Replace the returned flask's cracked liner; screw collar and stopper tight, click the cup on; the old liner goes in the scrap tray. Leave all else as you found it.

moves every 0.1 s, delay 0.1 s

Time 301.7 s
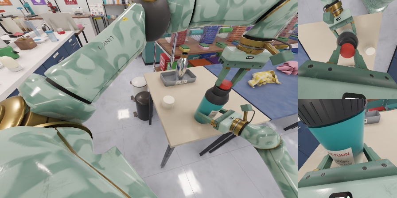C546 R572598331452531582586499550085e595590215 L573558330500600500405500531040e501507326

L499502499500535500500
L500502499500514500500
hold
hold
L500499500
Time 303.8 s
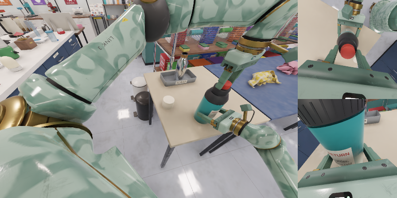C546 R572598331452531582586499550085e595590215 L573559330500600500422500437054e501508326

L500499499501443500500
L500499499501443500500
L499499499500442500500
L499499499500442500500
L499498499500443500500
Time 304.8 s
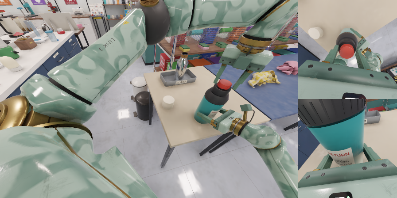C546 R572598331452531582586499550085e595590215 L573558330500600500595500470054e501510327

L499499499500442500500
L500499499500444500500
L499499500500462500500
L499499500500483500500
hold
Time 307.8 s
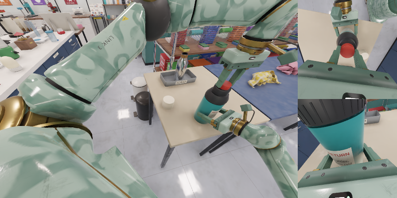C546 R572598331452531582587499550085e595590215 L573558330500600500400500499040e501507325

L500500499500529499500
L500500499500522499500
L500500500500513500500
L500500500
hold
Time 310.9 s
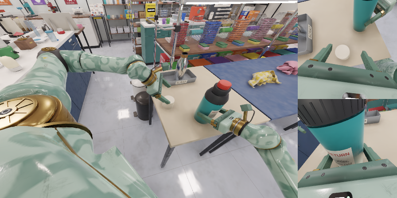C546 R572598331452531582586499550085e596590214 L523590346573567509497517401090e410541335

L481524506488483488500
L488516504492489493503
L495507501496495497500
hold
L500499500
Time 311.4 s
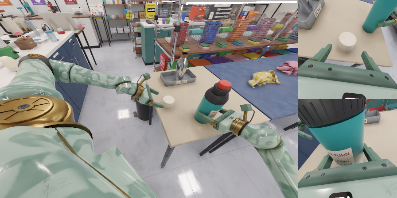C546 R572598331452531582586499550085e596590215 L516599349580558516520500402093e405542331

hold
hold
hold
L506504501
L512509502
L519514504
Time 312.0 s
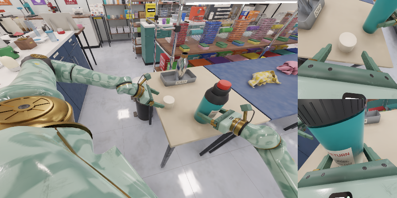C546 R572598331452531582586499550085e596590215 L518601350580558516520500402093e407544333

L523516504
L525517504
L523516504e524512512
L518513504e520509509
L513508503e513508505
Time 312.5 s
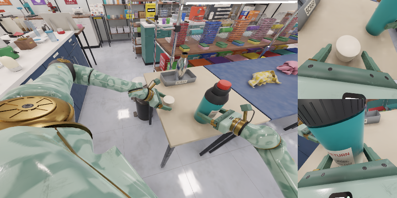C546 R572598331452531582586499550085e595590215 L530610352580558516519500402093e419550339

L506504501e507505502
Le502501501
hold
hold
L500499499500500500460
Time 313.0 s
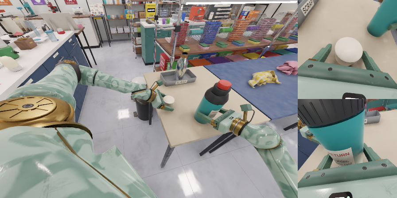C546 R572598331452531582586499550085e596590215 L532611352580558516520500402093e421551340

L500499499500500500460
L500500499500500500460
L499500500500500500460
L499499500500500500490
L499494500500499500490
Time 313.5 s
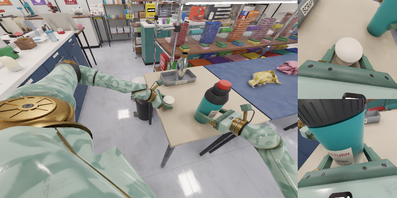C546 R572598331452531582586499550085e596590215 L532611352580558516520500402064e421551340

L500486499500500500490
L502472498
L506460497
L511451494
L516447491e509480506
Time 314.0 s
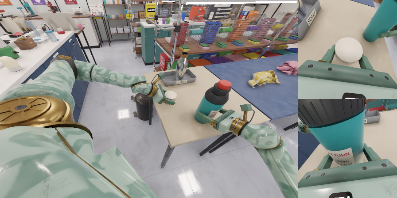C546 R572598331452531582586499550085e596590215 L534595351580558516520500402064e420546341

L519446489
L521446489
L521446488
L521447488
L522447488
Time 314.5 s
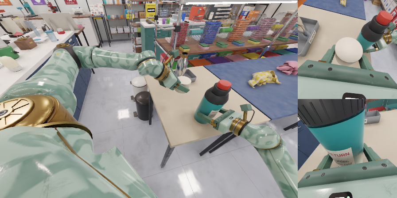C546 R572598331452531582586499550085e596590215 L545567346580558516520500402064e429536345

L524448487e528476507
L529453484e536475506
L535461481e541477505
L543474478e550481503
L546487476501501499500e553487500
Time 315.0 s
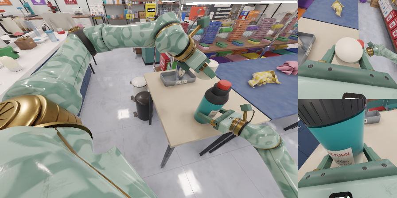C546 R572598331452531582586499550085e596590215 L562546337580558516520500402064e449525348

L541500479
L531507483
L517508491
L506505497
L500502499
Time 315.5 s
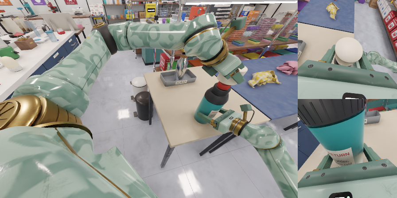C546 R572598331452531582586499550085e595590215 L576548331580557516519500402064e464524347

L499501499
hold
hold
L499506500
L499512500
L500516500
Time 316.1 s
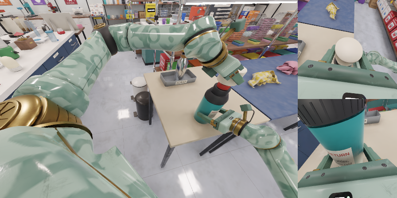C546 R572598331452531582586499550085e595590215 L576550331580558516519500402064e464526348

L500516500
L500514500
L499511500
L499506499
hold
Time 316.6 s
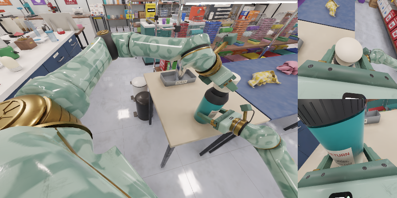C546 R572598332452531582586499550085e595590215 L576557331581557515519500402064e464530348

L499499500500500501500
L499499500
hold
L500500499
L500504499
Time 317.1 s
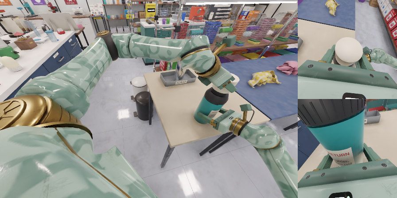C546 R572598332452531582586499550085e595590215 L576558331580558515519500402064e464530348

L499508500
L499510500
L499511500
L499511499e501503500
L500510499e501502500
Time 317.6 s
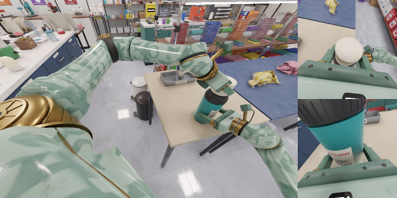C546 R572598331452531582586499550085e595590215 L576562331580557515519500402064e464532348

L499510500
hold
hold
L499513501
L499516501
L499516501499499502500
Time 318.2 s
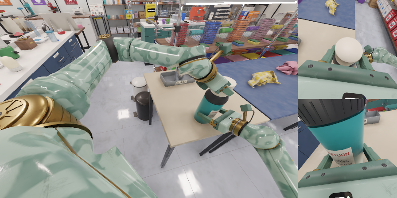C546 R572598332453531583587499550085e595590215 L576562331581556515518501402064e464533349

hold
hold
L499511501
L499506501
L499501501
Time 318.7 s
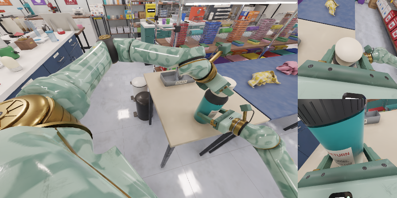C546 R572598332452531582586499550085e595590215 L576562331581556516519500402064e464533348

L499498501
L498497500
hold
hold
L499497499
L499499499500500500500
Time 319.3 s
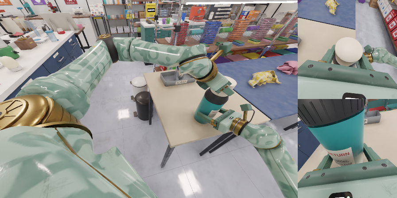C546 R571598331452531582586500551085e595590215 L576562331581557516519500402064e464532348

hold
hold
hold
R500500499500500500525 L499499499500500500536
hold
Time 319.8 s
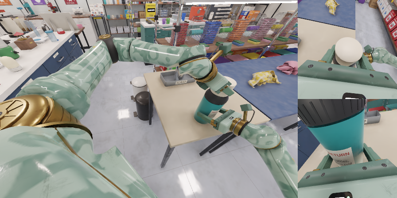C546 R572598331452531582586499551096e595590215 L576562331581556516519500402085e464532348

hold
hold
L499500500
R503496494 L494494499500500501500
R508492486 L488485498500500502500
R516486474 L479475495
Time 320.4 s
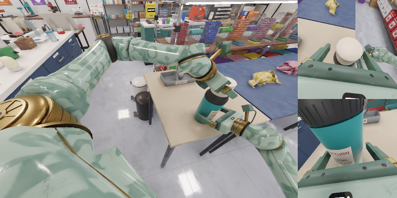C546 R573597329452531582586499550110e597589212 L573559330580558516519500402100e462530348

R521482466 L471468493
R524480461 L467464493
R524479461 L467464494
R520483468 L473470495
R513488477 L480479496
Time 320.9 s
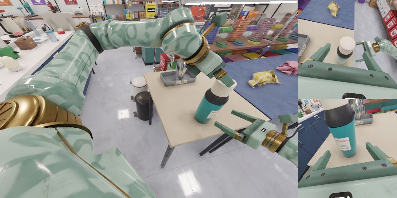C546 R585587311453531582586499550110e605585195 L558542327580558516519500402100e449523348

R507493488 L489489498
R503497495 L496495499
hold
hold
hold
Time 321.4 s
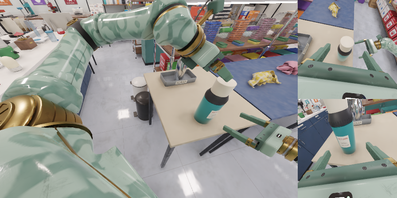C546 R587586308452531582586499551110e606584192 L556539327580558515519500402100e447521347

hold
hold
hold
hold
hold
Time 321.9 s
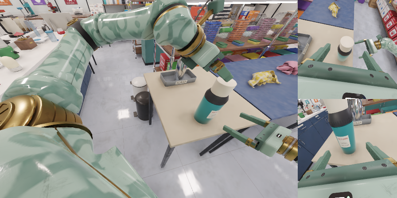C546 R587586308452531582586499551110e606584192 L556539327580558515519500402100e447521347

hold
hold
hold
hold
hold
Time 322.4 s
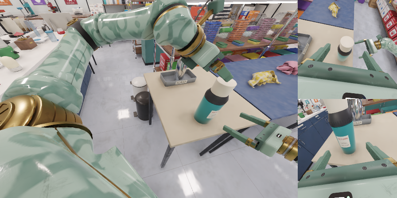C546 R587586308452531582586499551110e606584192 L556539327580558515519500402100e447521347

done
